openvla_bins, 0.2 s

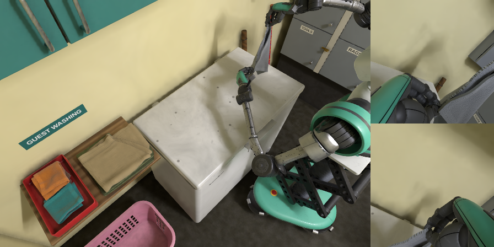R 402 -468 1124, -19 47 86, -60 -75 28, 0, tips 15 47 121, 23 56 126, 4 54 124, -13 50 122, -28 52 109. L 356 -276 1256, 74 -42 53, 66 61 -44, 0, tips 17 -51 120, 23 -59 126, 4 -52 124, -12 -51 122, -28 -53 109. Base. Camera 1906, -4 -56 -83

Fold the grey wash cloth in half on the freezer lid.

129 127 134 127 127 125 0 128 128 128 128 128 128 128 128 128 128 128 128 128 128 128 114 130 120 118 116 138 0 128 128 128 128 128 128 128 128 128 128 128 128 128 128 128 128 128 128
